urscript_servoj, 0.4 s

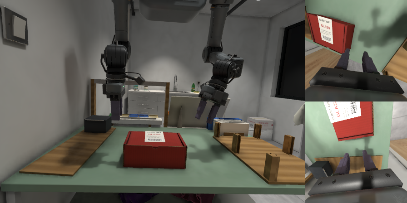R joints -25 0 -2 107 -6 -89 101, 246 -219 973, -13 1 -99, 99 -4 -13, 40. L joints -29 4 -3 105 -48 -60 50, 235 118 965, 8 -34 -94, 1 94 -34, 40. Torso joints 742. Base. Camera 833 -132 1100, -99 7 -12, 7 100 4
servoj([-0.4428, 0.0017, -0.0426, 1.8595, -0.1077, -1.5509, 1.7639]) # right
rq_move(146) # right
servoj([-0.5018, 0.0757, -0.0575, 1.8335, -0.8353, -1.0521, 0.8795]) # left
rq_move(146) # left
set_torso([0.742])
set_base([0.000, 0.000, 0.0000])

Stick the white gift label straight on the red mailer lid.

servoj([-0.4524, -0.0272, 0.0505, 1.8840, -0.1287, -1.5692, 1.6878]) # right
servoj([-0.5023, 0.0763, -0.0592, 1.8339, -0.8324, -1.0522, 0.8784]) # left
set_base([0.000, 0.000, -0.0001])
